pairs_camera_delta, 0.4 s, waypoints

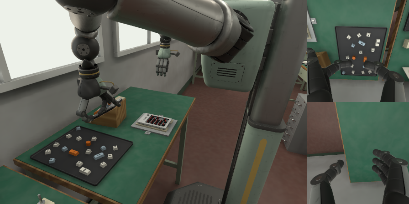R 67 -194 1173, -2 91 41, -38 38 -84, 72, tips 0 -45 145, 23 44 147, 0 44 147, -23 44 147. L -197 52 634, -1 90 44, -45 39 -81, 25, tips 0 22 129, 23 -101 131, 0 -20 130, -23 -103 129. Base. Camera 479, 3 -91 -41

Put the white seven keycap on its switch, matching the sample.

R: position x=+0 y=+0 z=+0 thumb thumb_x=+0 thumb_y=+0 thumb_z=+0 index index_x=+0 index_y=+0 index_z=+0 middle middle_x=+0 middle_y=+0 middle_z=-1 ring ring_x=+0 ring_y=+1 ring_z=+1 | L: position x=-3 y=+0 z=-7 rotation rx=-1.9 ry=-2.7 rz=+0.0 grip=-1 thumb thumb_x=+0 thumb_y=+0 thumb_z=-1 index index_x=+0 index_y=-2 index_z=-2 middle middle_x=+0 middle_y=+0 middle_z=+0 ring ring_x=+0 ring_y=+0 ring_z=+0 | base forward=+0 left=+0 turn_left=+0.0
